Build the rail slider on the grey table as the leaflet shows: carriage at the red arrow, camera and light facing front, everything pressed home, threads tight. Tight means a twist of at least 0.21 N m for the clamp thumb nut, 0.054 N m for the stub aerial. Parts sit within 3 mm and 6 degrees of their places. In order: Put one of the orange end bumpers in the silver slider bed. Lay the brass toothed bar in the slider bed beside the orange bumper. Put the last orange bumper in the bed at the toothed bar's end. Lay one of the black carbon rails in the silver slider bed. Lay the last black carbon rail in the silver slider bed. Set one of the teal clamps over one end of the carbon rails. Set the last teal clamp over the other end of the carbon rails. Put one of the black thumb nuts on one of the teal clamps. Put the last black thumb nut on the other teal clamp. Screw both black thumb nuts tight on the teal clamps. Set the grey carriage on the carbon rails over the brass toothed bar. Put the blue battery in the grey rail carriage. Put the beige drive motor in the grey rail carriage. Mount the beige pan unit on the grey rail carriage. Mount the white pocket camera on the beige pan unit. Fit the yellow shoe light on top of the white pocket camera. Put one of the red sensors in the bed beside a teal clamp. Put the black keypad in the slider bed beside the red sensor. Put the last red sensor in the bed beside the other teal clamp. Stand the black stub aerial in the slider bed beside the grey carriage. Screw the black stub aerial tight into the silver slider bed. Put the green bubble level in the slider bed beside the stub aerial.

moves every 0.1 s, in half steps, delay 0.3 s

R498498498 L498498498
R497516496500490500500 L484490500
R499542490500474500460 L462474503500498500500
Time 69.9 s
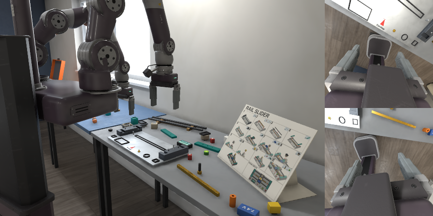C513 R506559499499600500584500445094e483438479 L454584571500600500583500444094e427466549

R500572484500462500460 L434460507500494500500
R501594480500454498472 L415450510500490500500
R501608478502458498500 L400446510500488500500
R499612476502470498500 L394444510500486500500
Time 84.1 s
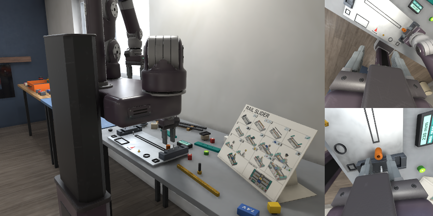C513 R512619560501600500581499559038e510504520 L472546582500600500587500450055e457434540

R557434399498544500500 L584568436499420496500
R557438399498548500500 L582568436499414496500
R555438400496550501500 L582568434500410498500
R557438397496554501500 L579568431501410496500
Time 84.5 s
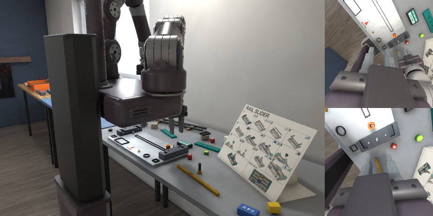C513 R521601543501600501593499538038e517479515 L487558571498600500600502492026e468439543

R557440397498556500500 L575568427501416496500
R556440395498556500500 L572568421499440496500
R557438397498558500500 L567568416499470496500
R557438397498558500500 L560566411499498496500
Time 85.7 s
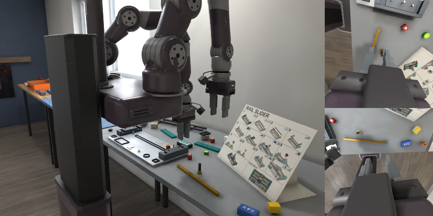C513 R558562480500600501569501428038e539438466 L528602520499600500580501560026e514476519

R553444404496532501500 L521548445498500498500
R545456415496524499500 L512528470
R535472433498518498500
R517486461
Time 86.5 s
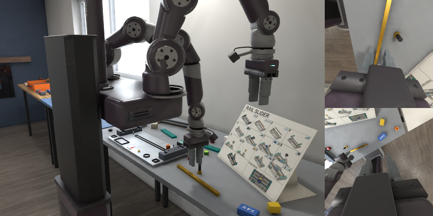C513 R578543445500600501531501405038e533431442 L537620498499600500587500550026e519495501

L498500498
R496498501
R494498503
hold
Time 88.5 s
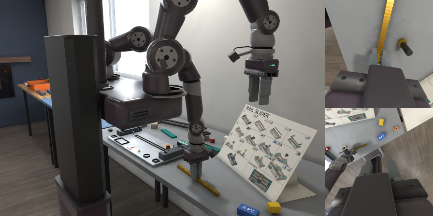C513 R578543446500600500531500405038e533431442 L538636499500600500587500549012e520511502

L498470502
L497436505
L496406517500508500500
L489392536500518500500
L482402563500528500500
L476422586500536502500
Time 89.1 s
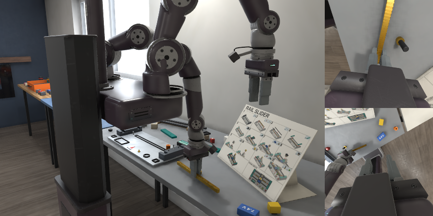C513 R578543446500600500531500405038e533431442 L538630499500600500587500549012e520505502

L470448605500528502500
L469470615502514500500
L466486620502496500500
L462492618502482502500
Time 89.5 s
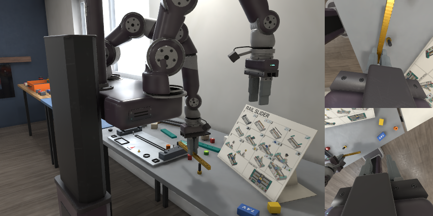C513 R577543446500600500531500405038e533431442 L535611511500600499595500531012e517486512

L456496617500472502500
L449496614500468500500
L443496611502466500500
L436496608502464500500
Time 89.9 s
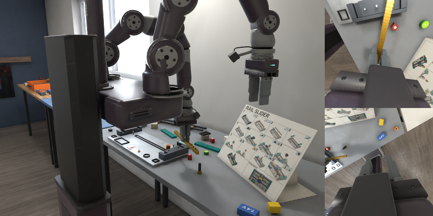C513 R578543446500600500531500405038e533431442 L528607536500600500595500531012e513482532

L427496603502464500500
L421496600502466500500
L416498594500468502500
L416500590500474502500
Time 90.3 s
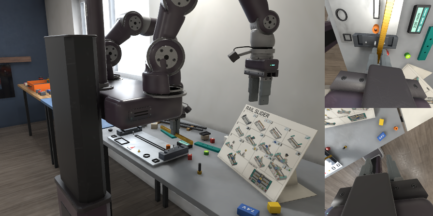C513 R578543446500600500531500405038e533431442 L517608559500600499585500553012e504482551

L415512586502490500500
L417528584502506500500
L427554571502516502500
L443572556502522502500
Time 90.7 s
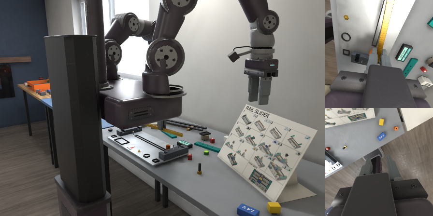C513 R577543446500600500531500405038e533431442 L498608582500600499570500572012e487484571

L464574535502516500500
L482562517502508500500
L493534505
L498508500
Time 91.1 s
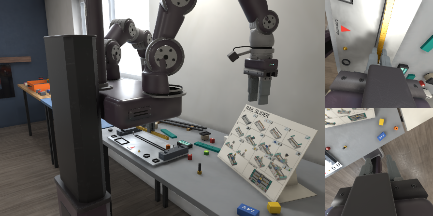C513 R577543446500600500531500405038e533431442 L485622596500600499578501562012e477499581

hold
hold
hold
hold
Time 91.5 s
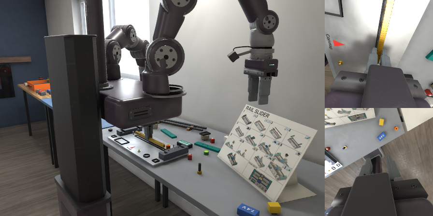C513 R577543446500600500531500405038e533431442 L484629597500600500579500561012e477504581

L500496500
L502494500
hold
hold
hold
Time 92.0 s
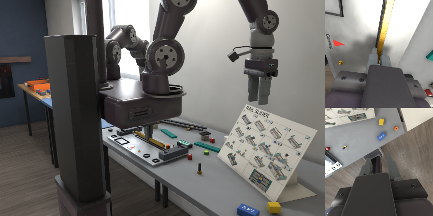C513 R577543446500600500531500405038e533431442 L484629597500600500579500561012e477504581

L499502494
L499506492
L499506492
L499502496
L500502498
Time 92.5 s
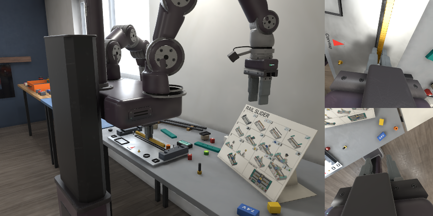C513 R577543446500600500531500405038e533431442 L484629597500600500579500561012e477504581

L500502500
L500502500
L498502498
L497504496
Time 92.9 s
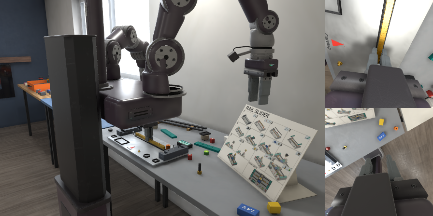C513 R577543446500600500531500405038e533431442 L484631596500600500579500561012e477506581

L498504498
L498504498
L499502496
hold
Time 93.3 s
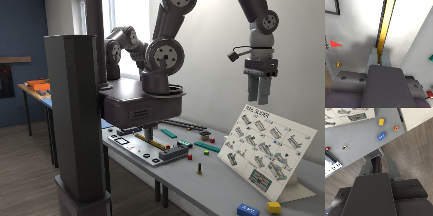C513 R577543446500600500531500405038e533431442 L484632596501600499579500561012e477507581

L500500498
hold
hold
L500500498500500500518
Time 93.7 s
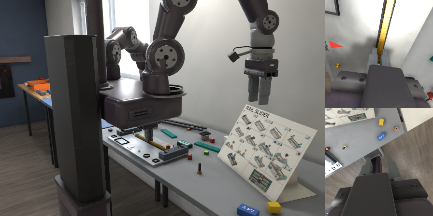C513 R577543446500600500531500405038e533431442 L484633596500600500579500561012e477507581

hold
L500498498
hold
hold
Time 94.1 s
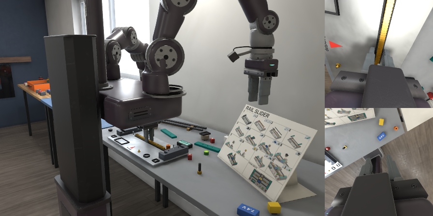C513 R577543446500600500531500405038e533431442 L484633596500600500579500561030e477508581

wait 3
R504526487500508500500 L498470498
R510556472500520500497 L498438498500502498500
R517586461500538500500 L495410495500512500500
R520604453500556498500 L490392487500524500500
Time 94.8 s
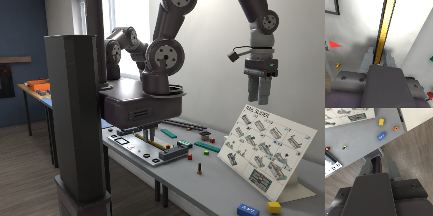C513 R577543446500600500531500405038e533431442 L484633596500600500579500561030e477507581

R521614451500572498500 L486382484500536500500
R519614451500582498500 L479380481498548500500
R519614451500580498500 L477382479498556502500
R519614451498572498500 L477384479498560502500
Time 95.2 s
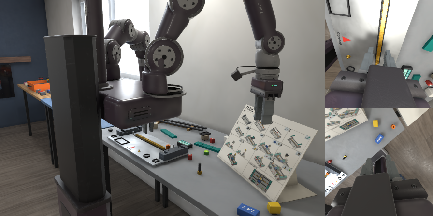C513 R581563438499600500498500400035e555444437 L483613595501600501586499551030e475484578

R519614451498558498500 L475382477498564502500
R518614453499544496500 L475382477498566502500
R518614453499534496500 L475382479498564500500
R516610455499526496500 L475384479496560501500
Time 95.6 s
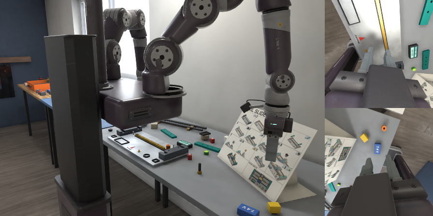C513 R585585429499600500450499413035e568459431 L479590592500600501598499517030e470467571

R513592466500520498500 L477384479496554503500
R511570476500514498500 L477390479498546502500
R504538487 L477408483498532502500
L480430487498520500500
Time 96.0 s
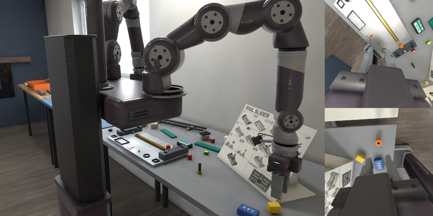C513 R589609420499600500429499430035e578482422 L475565587501600501596499471030e462446556

L487462492498510500500
hold
L496498501
R500500500
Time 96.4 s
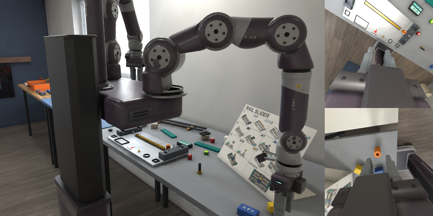C513 R590619416499600500425500434035e580492419 L471546583501600501585500448030e456435541

R500504500
R502530502
R505558505
R501568506
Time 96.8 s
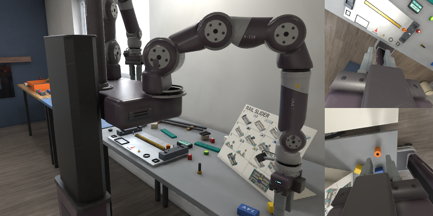C513 R590619416500600500425500434035e580492419 L470544583500600500585500447030e455435539

R500558502
R498532500 L498500500
hold
R498498500
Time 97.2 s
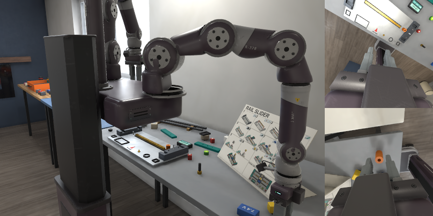C513 R591629417499600500425500434035e581502419 L470544583500600500585500447030e455435539

R498498500500500498465
hold
hold
hold
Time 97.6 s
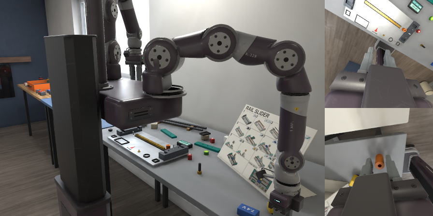C513 R591634417500600500425500434035e581507419 L470544583500600500585500447030e456435539

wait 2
R491468507
R483440521
R460436550
R436448579500500502500
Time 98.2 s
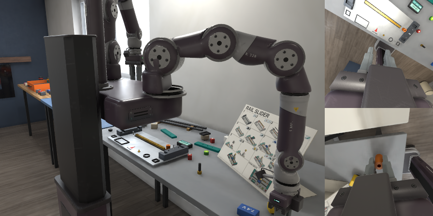C513 R591633417500600500425500434021e581504420 L470544583500600500585500447030e456435539

R423464597
R417478604
R417488604502502500500
R417492604
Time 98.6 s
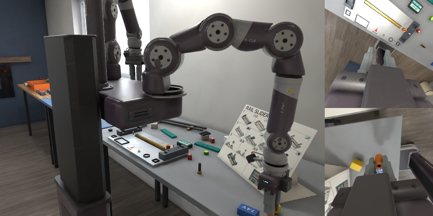C513 R583622427501600499425500434021e581494427 L470544583500600500585500447030e456435539

R415492604
R413490605502500502500
R413490605502502502500
R415492604504502501500
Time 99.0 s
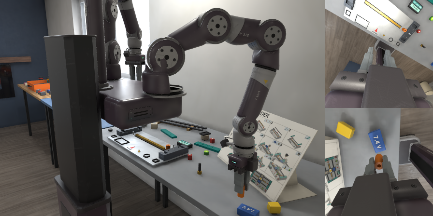C513 R567619449501600498424500435021e579492451 L470544583500600500585500447030e456435539

R415492603
R415490603
R415490603
R415492603503502504500
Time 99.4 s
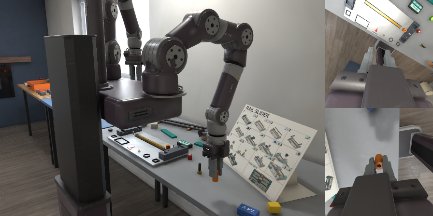C513 R547617474501600498423500436021e559491490 L470544584500600500585500447030e456435539

R415492603
R421494600
R433502582
R450508561
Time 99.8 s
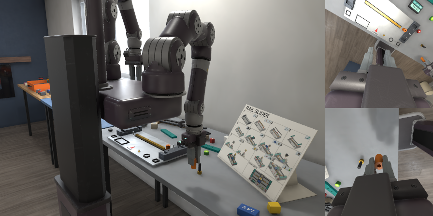C513 R532615493501600499423500437021e538489505 L470544584500600500585500447030e456435539

R472506534
hold
hold
hold
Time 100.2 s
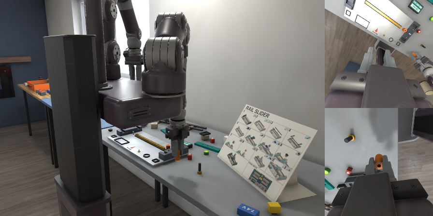C513 R518616511500600499422500437021e519488513 L470544584500600500585500447030e456435539

hold
hold
R500500498
R501500496
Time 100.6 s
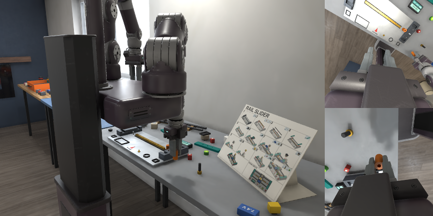C513 R517616512500600500423500437021e518488513 L470544583500600500585500447030e456435539

hold
hold
hold
R500498498
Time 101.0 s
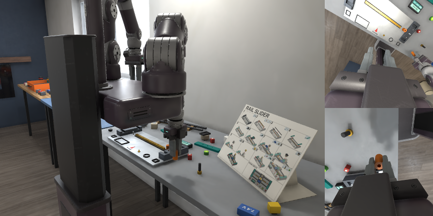C513 R517616512500600499423500437021e518489513 L470544584500600500585500447030e456435539

B501502500
B503509500
B505518500
B507527500
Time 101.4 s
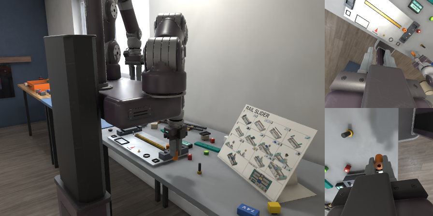C513 R517616512500600499423500437021e518489513 L470544584500600500585500447030e456435539

B510537499
B513545499
B515551500
B516556500
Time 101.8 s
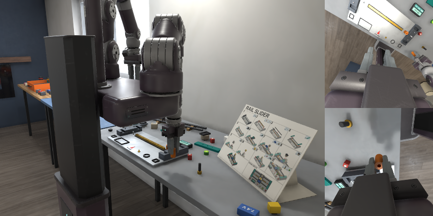C513 R514616520500600500423500437021e515488520 L467544591500600500585500447030e453435546

B517560499
B518563499
B518564499
B518563499
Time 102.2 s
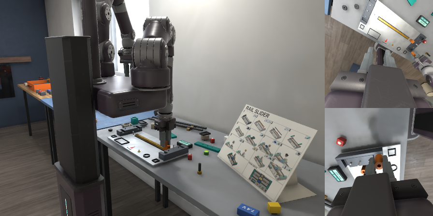C513 R505616542500600500422500437021e507488540 L458544614500600500585500447030e445435567

B517560500
B516557500
B515552499
B513546499
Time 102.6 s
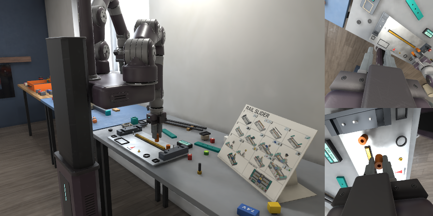C513 R493616572500600499422500437021e494488572 L446545644500600500585500447030e432435599

B511538500
B508529500
B506520500
B503510500
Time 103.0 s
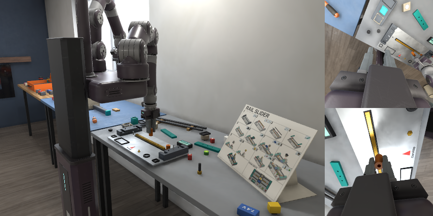C513 R486616591500600499422500437021e487488591 L438545663500600500584500446030e424434618

hold
hold
hold
hold
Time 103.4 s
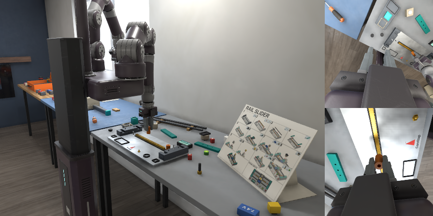C513 R484616596500600499422500437021e485488597 L436545668500600500584500447030e422434623

hold
hold
hold
hold
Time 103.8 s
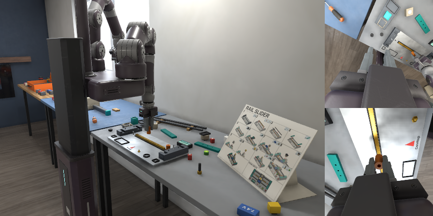C513 R484616596500600500422500437021e484488596 L437544667500600500584500446030e422435623

R481498521
R458500548
R436502575
R423506589
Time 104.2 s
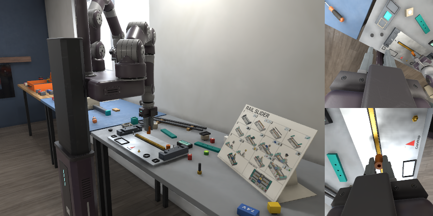C513 R483616596500600499422499437021e484488597 L437544667500600500584500447030e422435623

R420510596502502500500
R422514593
R435518573
R455520553
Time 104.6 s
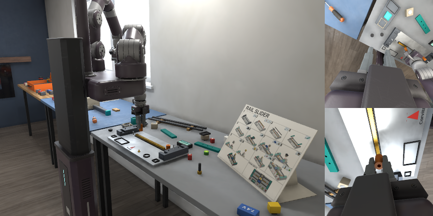C513 R468618616501600499422500438021e468492600 L436545668500600500584500447030e422435623

R476512528
hold
R500498500
hold
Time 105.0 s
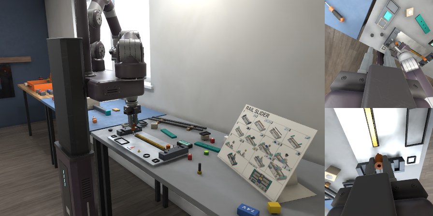C513 R458622628500600499422500438021e462499601 L437544667500600500584500446030e422435623

hold
R504502499
R506506501
R506508503498500500500 L500498498
